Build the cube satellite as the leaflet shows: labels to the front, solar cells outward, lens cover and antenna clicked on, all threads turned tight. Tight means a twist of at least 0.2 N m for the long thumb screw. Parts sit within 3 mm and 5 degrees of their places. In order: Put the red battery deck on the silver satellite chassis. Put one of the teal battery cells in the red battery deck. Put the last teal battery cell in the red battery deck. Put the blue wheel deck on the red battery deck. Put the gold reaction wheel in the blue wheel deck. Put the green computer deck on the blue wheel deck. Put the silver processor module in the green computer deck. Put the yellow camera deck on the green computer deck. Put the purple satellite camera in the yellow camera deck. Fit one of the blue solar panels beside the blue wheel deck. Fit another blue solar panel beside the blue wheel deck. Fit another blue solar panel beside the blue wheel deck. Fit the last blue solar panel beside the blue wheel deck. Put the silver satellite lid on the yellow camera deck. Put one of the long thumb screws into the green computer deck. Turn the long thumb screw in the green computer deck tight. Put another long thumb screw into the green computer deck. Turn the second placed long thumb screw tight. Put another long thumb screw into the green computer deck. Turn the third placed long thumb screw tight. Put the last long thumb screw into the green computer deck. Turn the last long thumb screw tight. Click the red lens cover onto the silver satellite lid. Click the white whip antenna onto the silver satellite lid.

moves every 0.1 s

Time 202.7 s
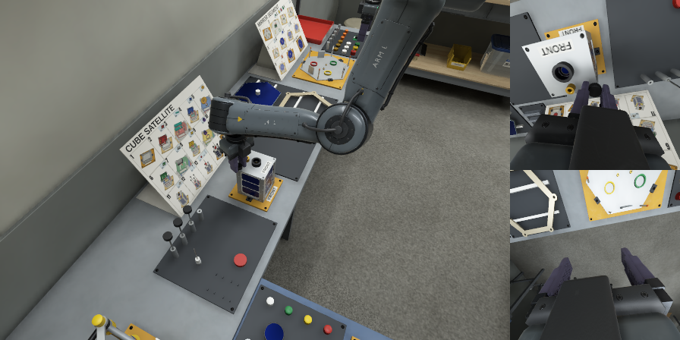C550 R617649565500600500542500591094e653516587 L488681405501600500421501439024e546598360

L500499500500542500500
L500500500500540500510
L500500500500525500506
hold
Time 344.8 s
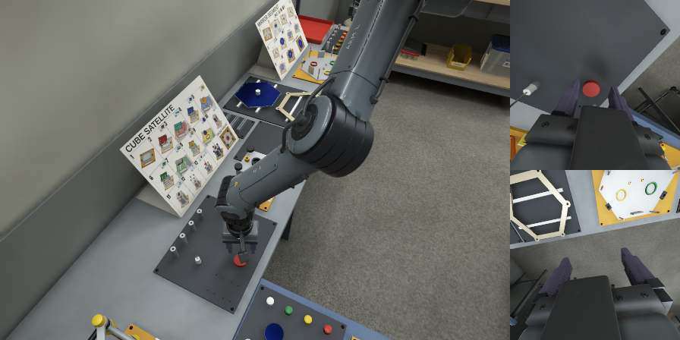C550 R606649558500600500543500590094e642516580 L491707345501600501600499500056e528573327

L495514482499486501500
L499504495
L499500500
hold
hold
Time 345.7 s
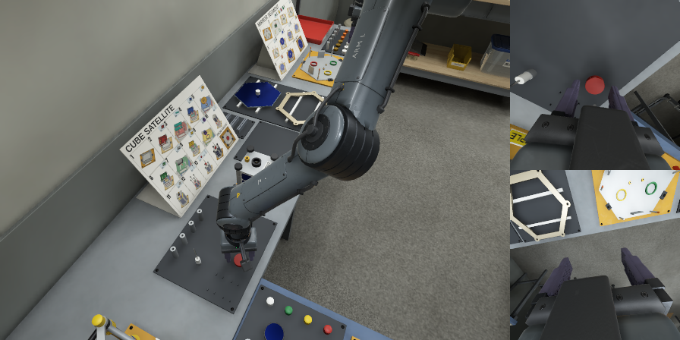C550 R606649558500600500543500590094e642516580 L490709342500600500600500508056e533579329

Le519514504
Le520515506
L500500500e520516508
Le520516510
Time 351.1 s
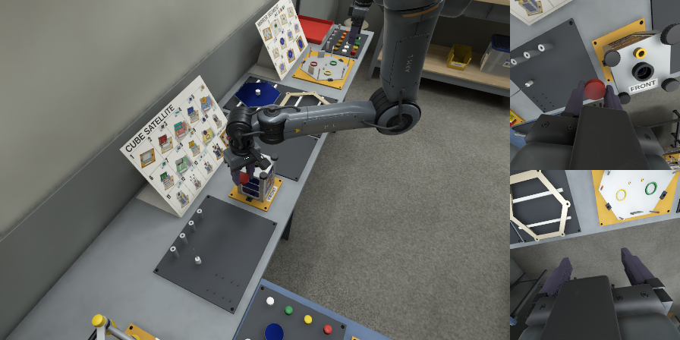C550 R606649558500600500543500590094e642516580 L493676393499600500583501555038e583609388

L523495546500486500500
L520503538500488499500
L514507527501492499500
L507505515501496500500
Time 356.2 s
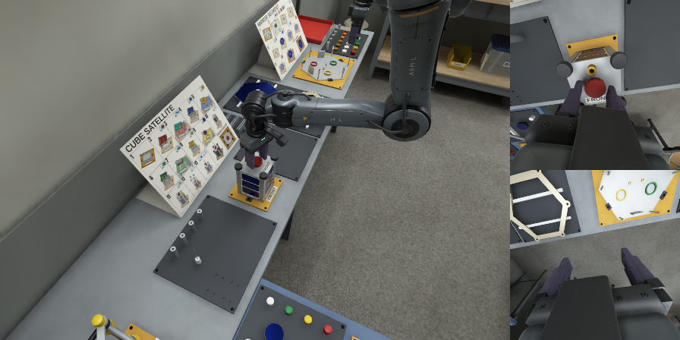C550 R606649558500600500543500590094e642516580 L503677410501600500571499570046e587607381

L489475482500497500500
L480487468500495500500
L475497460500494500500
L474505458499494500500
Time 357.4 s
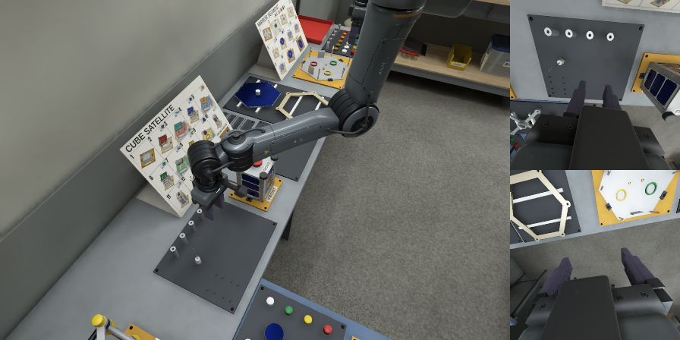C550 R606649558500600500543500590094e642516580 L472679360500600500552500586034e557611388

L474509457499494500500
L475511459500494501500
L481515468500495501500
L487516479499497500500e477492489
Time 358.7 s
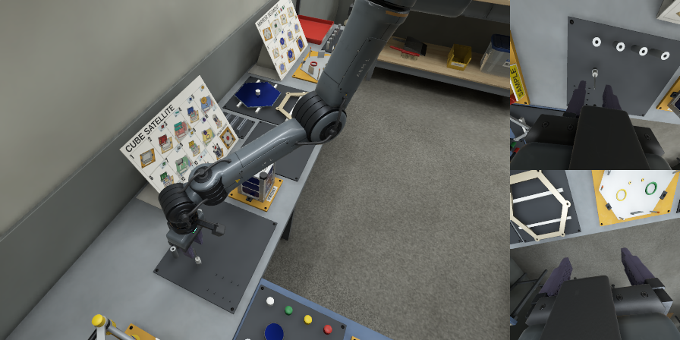C550 R606649558500600500543500590094e642516580 L460692340500600500543500590034e537607378

L500534499
L499536500500500501500
L500535500
L500531500
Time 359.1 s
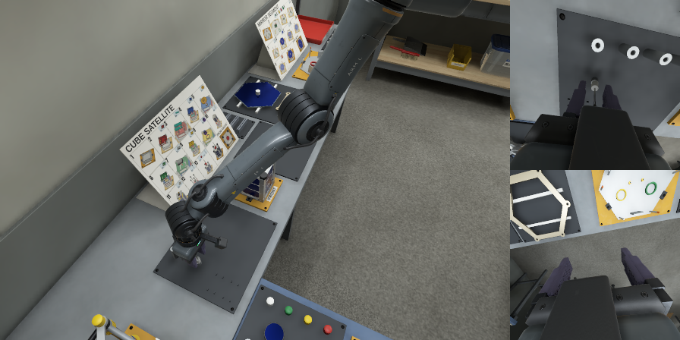C550 R606649558500600500543500590094e642516580 L460708340500600501543500590034e528603374

L500518500
hold
hold
L500500500500500500466
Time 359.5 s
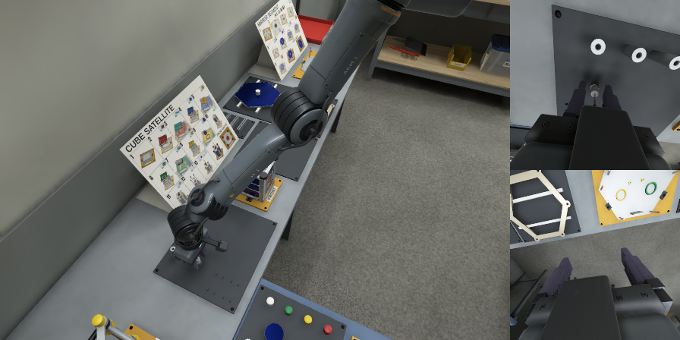C550 R606649558500600500543500590094e642516580 L459710340500600500543500590034e524600372

hold
hold
hold
hold
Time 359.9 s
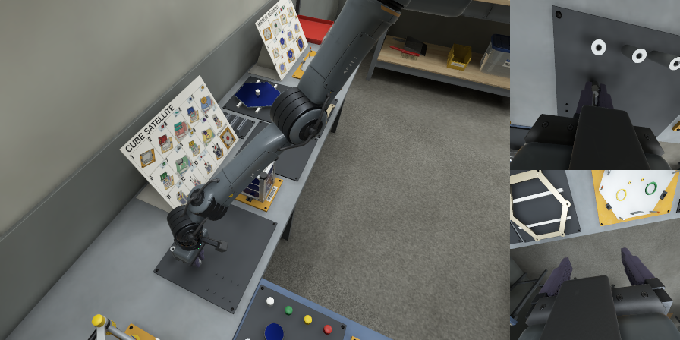C550 R606649558500600500543500590094e642516580 L459710340500600500543500590013e524600372

hold
hold
hold
L501486501
L502471505
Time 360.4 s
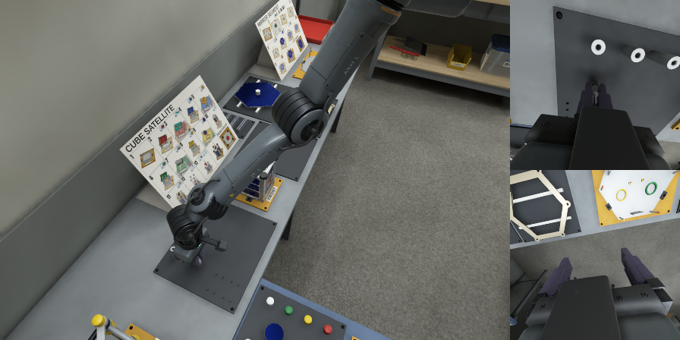C550 R606649558500600500543500590094e642516580 L459708340500600500543500590013e527602373

L508467516
L513469529
L518474537
L519477540
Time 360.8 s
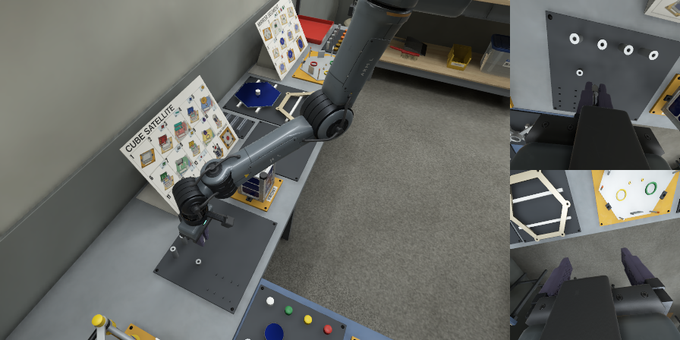C550 R606649558500600500543500590094e642516580 L465694351499600500543500590013e544609384

L519479541
L518479542
L519479542
L519479542
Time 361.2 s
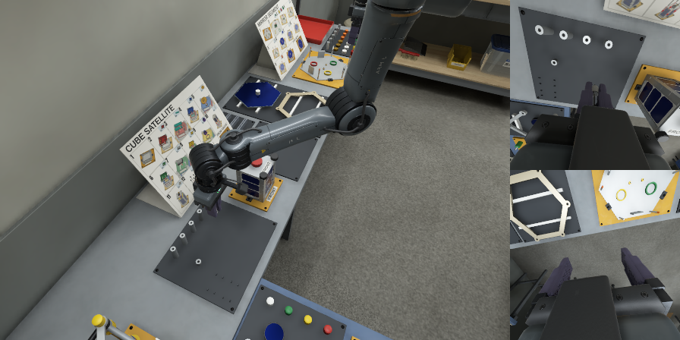C550 R606649558500600500543500590094e642516580 L473684369499600500543500590013e559611391

L519479542
L519479542
L519479541501500500500
L519480542
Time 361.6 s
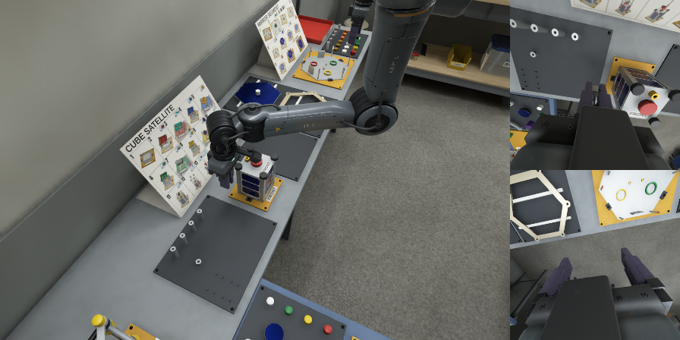C550 R606649558500600500543500590094e642516580 L482675387499600500543500590013e572611390

L519482543
L520485542
L520492543
L519500542
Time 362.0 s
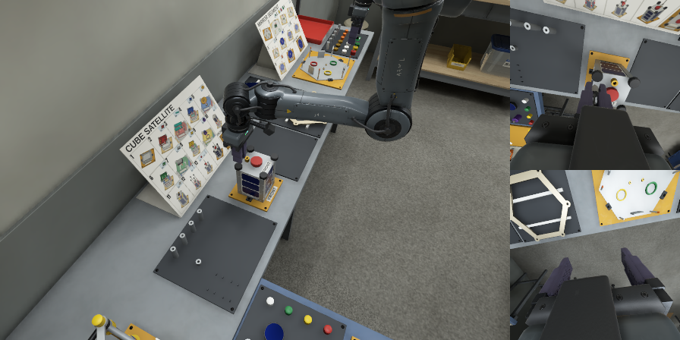C550 R606649558500600500543500590094e642516580 L491669406499600500543500590013e578610383

L513511529
L506519514
L502514505
hold
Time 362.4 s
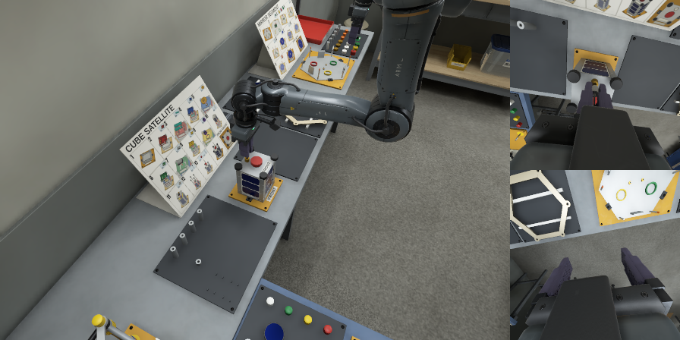C550 R606649558500600500543500590094e642516580 L494674415499600501543500590013e578610383

L500500499500500501500
hold
hold
hold
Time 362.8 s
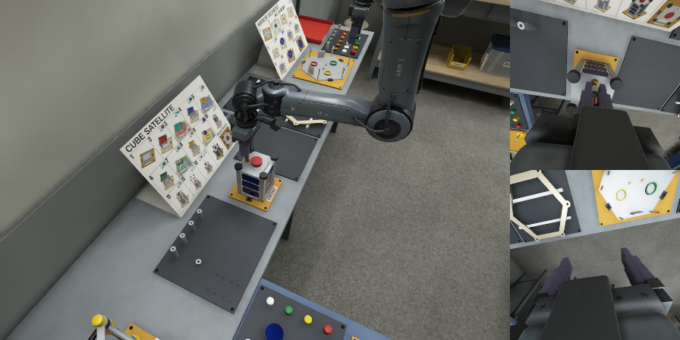C550 R606649558500600500543500590094e642516580 L494674414498600501543500590013e579609383

hold
L500502500499500498500
L501503500498500497500
L500504500498500498500
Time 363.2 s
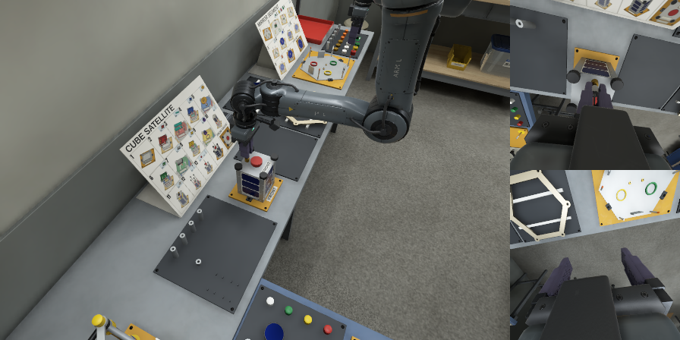C550 R606649558500600500543500590094e642516580 L495675414501600499543501591013e577610382

L501506500
L500506500
L500506500
hold
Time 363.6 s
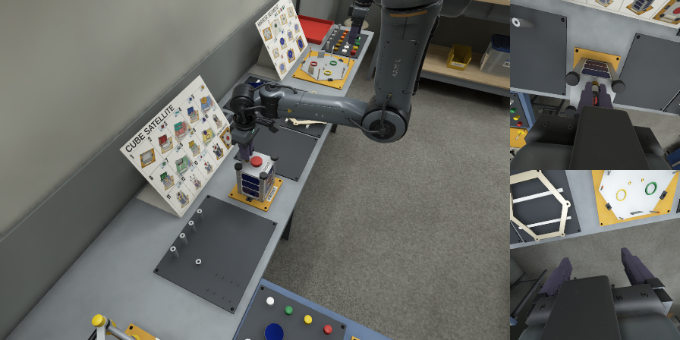C550 R606649558500600500543500590094e642516580 L495677414502600499542501591013e577610383

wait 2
L500504500
L500506500
L501508500
L500509500
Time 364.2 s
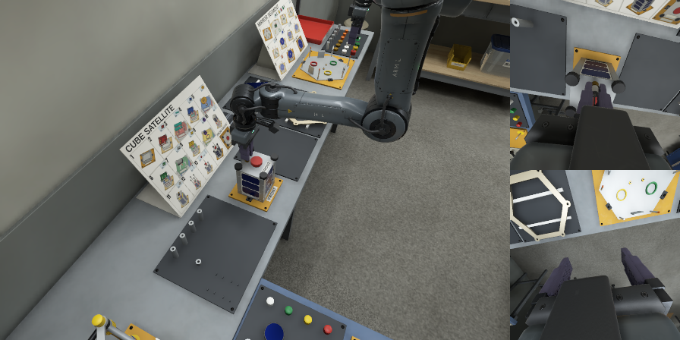C550 R606649558500600500543500590094e642516580 L495678414502600499542501591013e577610383

L500510500
hold
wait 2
L501505500
L501503500
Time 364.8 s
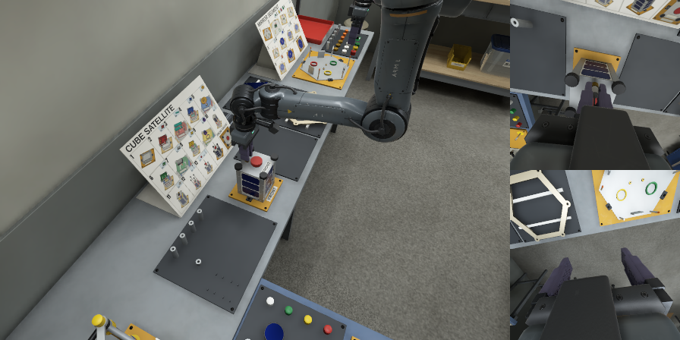C550 R606649558500600500543500590094e642516580 L495678414501600499543501591013e577610383

L501500500
L501498500
L501497500
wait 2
L501497500500500500513
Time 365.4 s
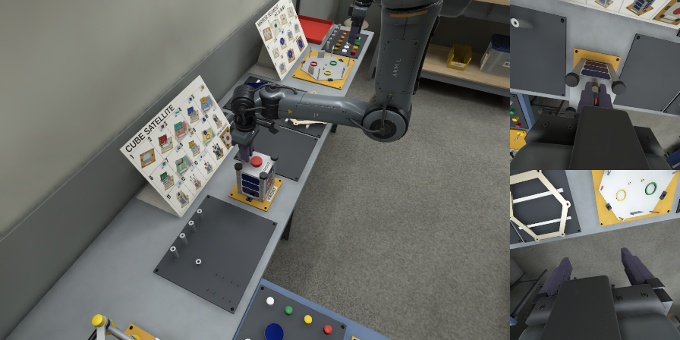C550 R606649558500600500543500590094e642516580 L495678414501600499542501591013e577610383

hold
L501497500499500499500
hold
hold
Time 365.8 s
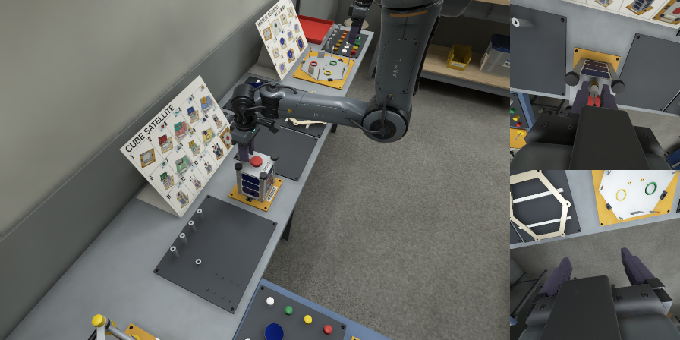C550 R606649558500600500543500590094e642516580 L495677414501600498542501591026e577610383

hold
hold
hold
L500489500
L502478499
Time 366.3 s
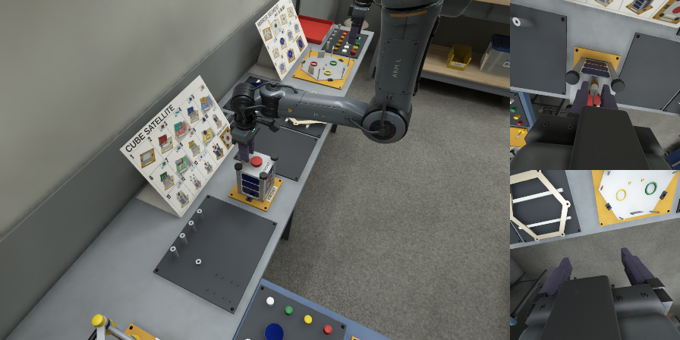C550 R606649558500600500543500590094e642516580 L495675415501600498543501591026e577610382

L514478492
L528484485500500500518e524492480
L535487476e533488481
L532486469500500500540e538486487
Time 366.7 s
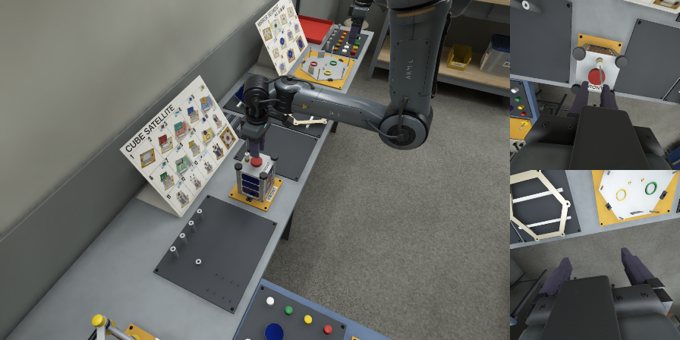C550 R606649558500600500543500590094e642516580 L505667408501600498543501590026e586606374

L528485465e539485495
L526484465500500500539e537484502
L522486469
L517489475
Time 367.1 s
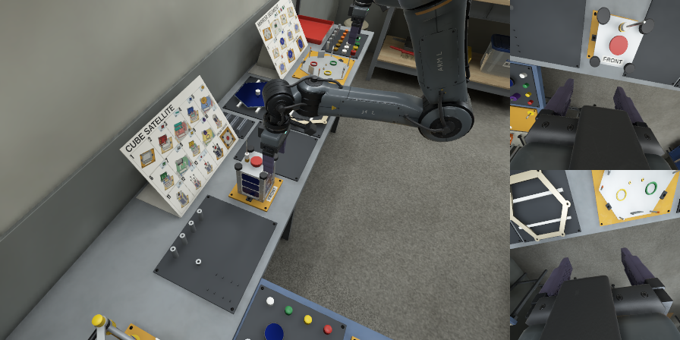C550 R606649558500600500543500590094e642516580 L516660393501600499543501590080e603599374

L509494486
hold
L500500499
hold
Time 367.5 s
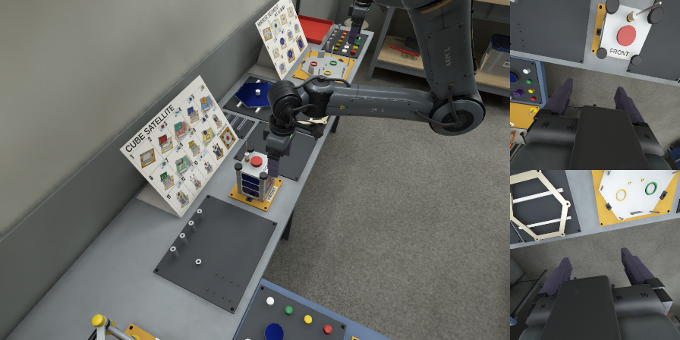C550 R606649558500600500543500590094e642516580 L519659389501600499543501590080e606598376

hold
hold
hold
hold
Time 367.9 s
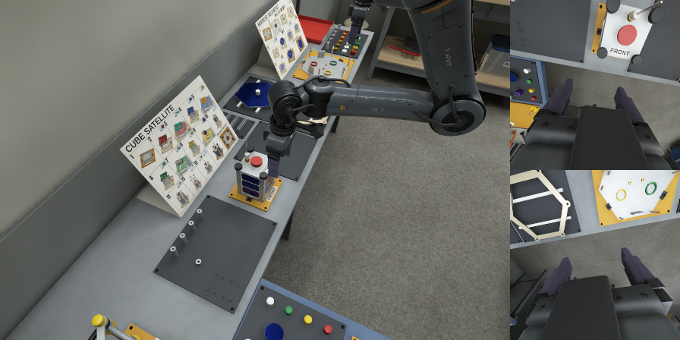C550 R606649558500600500543500590094e642516580 L519659389501600499543501590080e606598376

hold
hold
hold
hold
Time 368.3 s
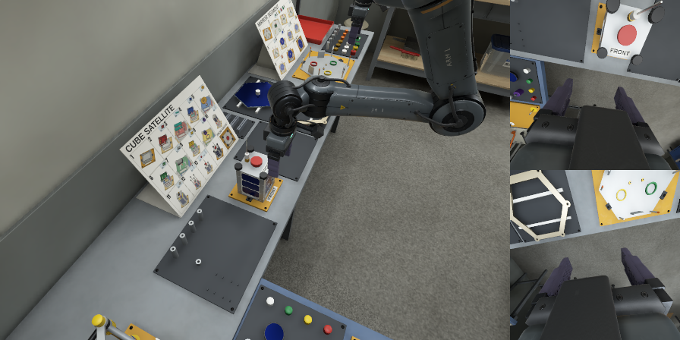C550 R606649558500600500543500590094e642516580 L519659389501600499543501590080e606598376

done
